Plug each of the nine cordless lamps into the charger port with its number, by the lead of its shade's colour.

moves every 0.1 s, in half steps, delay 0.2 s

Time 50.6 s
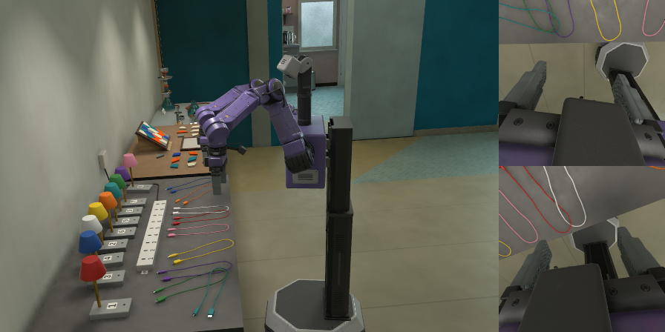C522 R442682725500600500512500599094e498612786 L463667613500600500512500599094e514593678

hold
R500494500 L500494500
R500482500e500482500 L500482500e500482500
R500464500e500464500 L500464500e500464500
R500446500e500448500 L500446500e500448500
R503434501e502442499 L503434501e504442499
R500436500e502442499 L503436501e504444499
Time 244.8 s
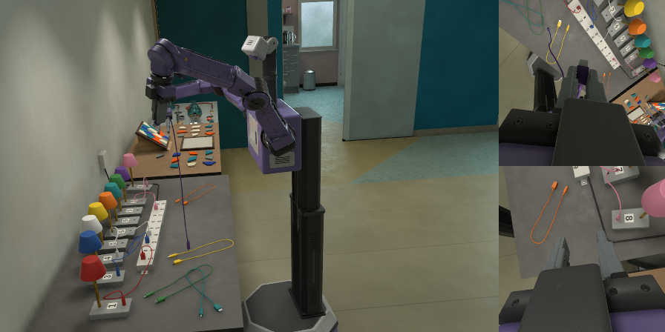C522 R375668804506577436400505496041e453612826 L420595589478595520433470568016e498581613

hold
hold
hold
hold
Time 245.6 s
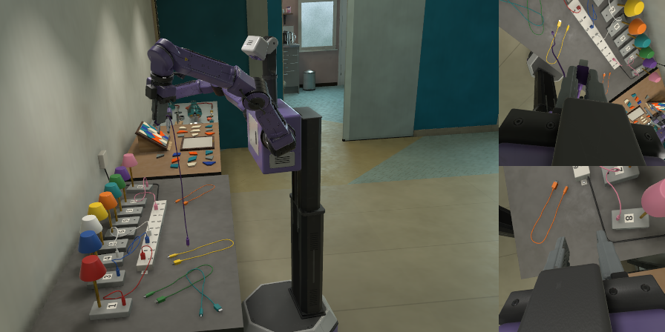C522 R375668804506577436400505496041e453612826 L420595589478595520433470568016e498581613

hold
hold
hold
hold
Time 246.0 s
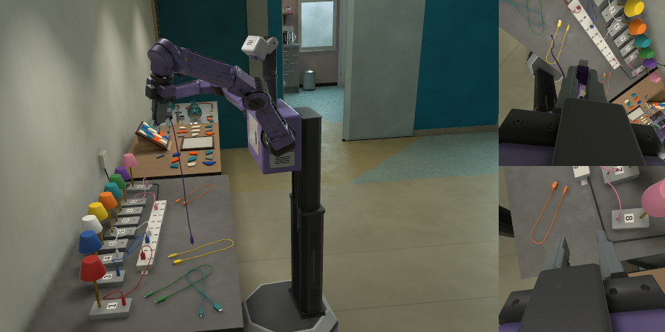C522 R375668804506577436400505496041e453612826 L420595589478595520433470568016e498581613

hold
hold
hold
hold
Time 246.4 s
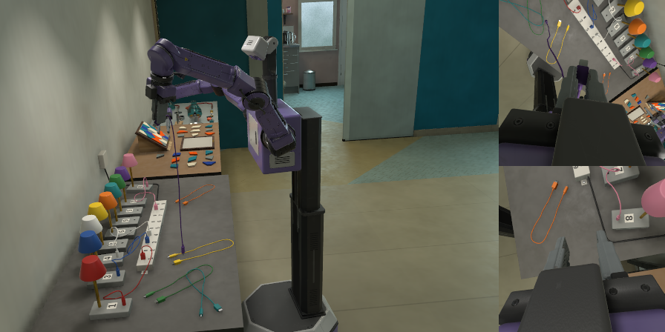C522 R375668804506577436400505496041e453612826 L420595589478595520433470568016e498581613

hold
hold
hold
hold
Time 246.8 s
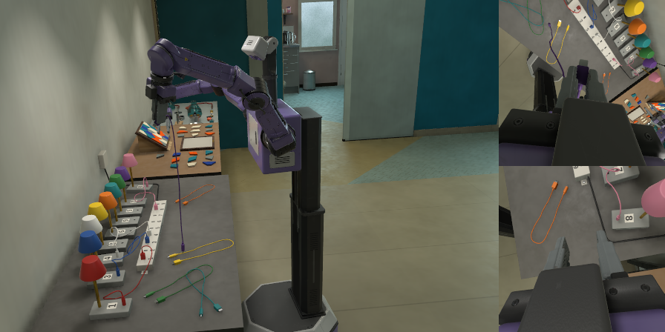C522 R375668804506577436400505496041e453612826 L420595589478595520433470568016e498581613

hold
hold
hold
hold
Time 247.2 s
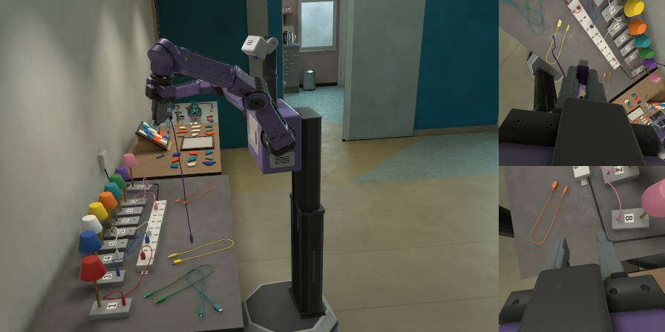C522 R375668804506577436400505496041e453612826 L420595589478595520433470568016e498581613

hold
hold
hold
hold
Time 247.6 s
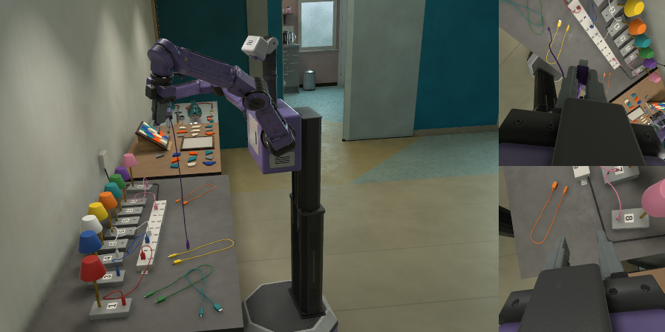C522 R375668804506577436400505496041e453612826 L420595589478595520433470568016e498581613

hold
hold
hold
hold
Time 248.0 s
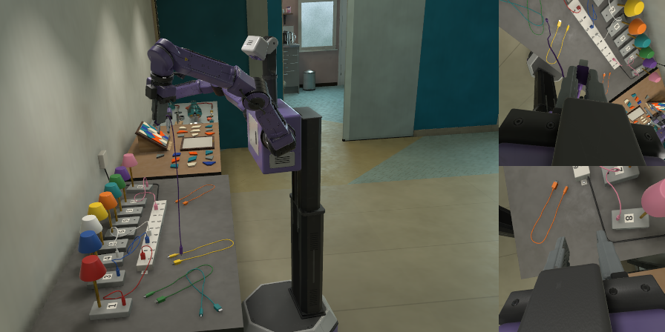C522 R375668804506577436400505496041e453612826 L420595589478595520433470568016e498581613

hold
hold
hold
hold
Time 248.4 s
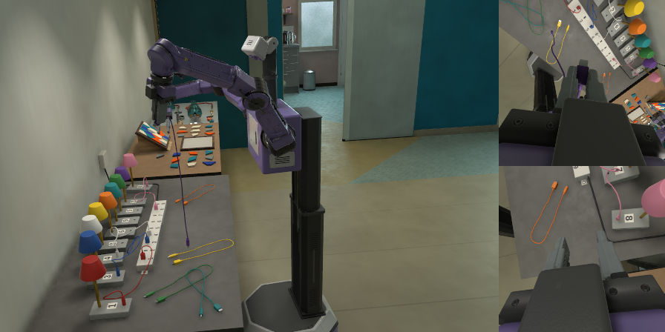C522 R375668804506577436400505496041e453612826 L420595589478595520433470568016e498581613

R501488502504500501500 L497512527507506495500
R499478503511500501500 L494528555512510492500
R497468503515498501500 L488546589521518486500
R495466504515498501500 L487558610526520485500e506504492
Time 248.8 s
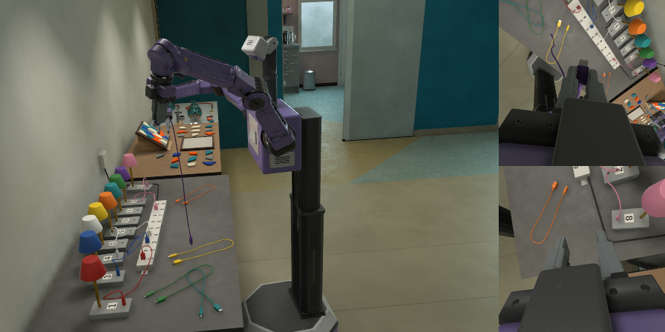C522 R375667805506577436400505496041e453612826 L420595590478595521433470568016e498581613

R495466504515498501500 L488564623533522484500
R495468504515500499500 L491570628535520484500
R499476503 L496570628535514484500
L500574627534510482500
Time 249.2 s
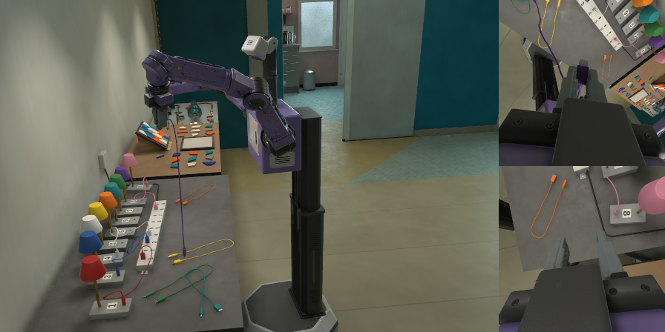C522 R375662805506582443400505496041e454608824 L418603606489593534438466570016e499581612

L505576625533504480500
L508580622533498478500
L509584618532492476500
L508588609529486473500
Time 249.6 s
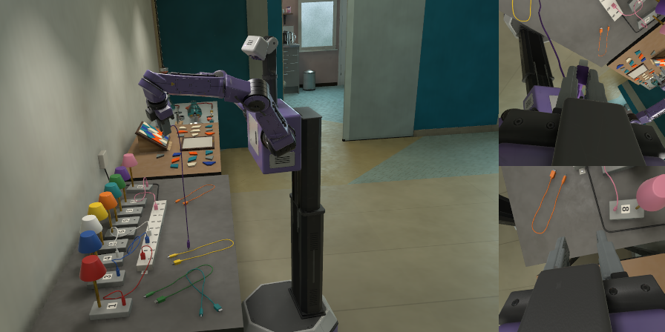C522 R374659806507584447400505496041e454606823 L417616627501586552439459568016e499582611

L504596602526480470500e482516489
L497600596523476469500
L485606592518474466500
L472608584514472468500
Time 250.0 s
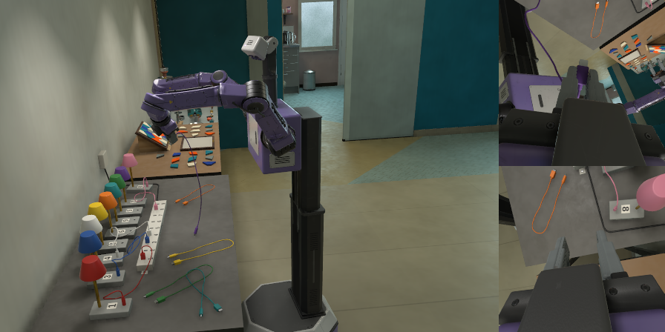C522 R374659806507584447400505496041e454606823 L419630646509575565429459557016e497584610

R498500501 L457610578508472468500
L446610571505470471500
L437608568502470474500
L429606565500470477500
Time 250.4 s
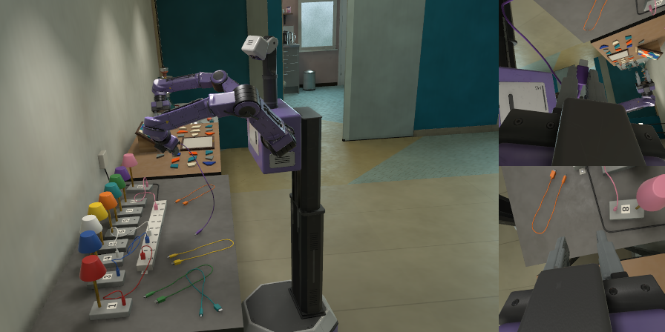C522 R374659806507584447400505496041e453606823 L414649662513567574413471541016e485588613

L422604563499470479500
L420606562498472482500
L418604562499472484500
L417604560499472484500
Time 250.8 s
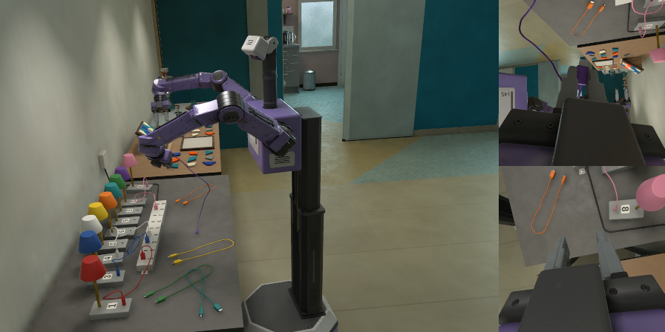C522 R374659806506584447400505496041e453606823 L405664671511565575406483528016e474594618

L419604560501470485500
L422606561502470489500
L429610563505472490500
L436614560507472491500
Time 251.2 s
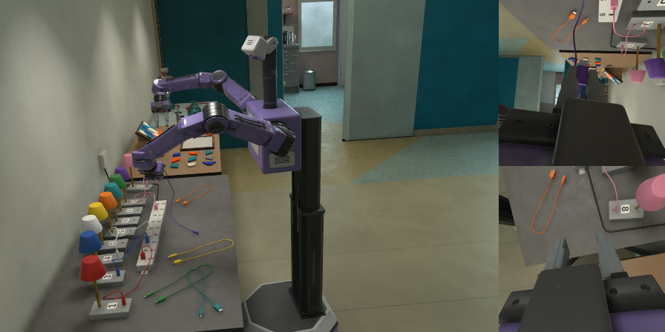C522 R374659806506584447400505496041e453606823 L390683683505564576401494511016e458609629

L449620554511476494500
L459624546511478496500
L473624533
L484618520506490500500
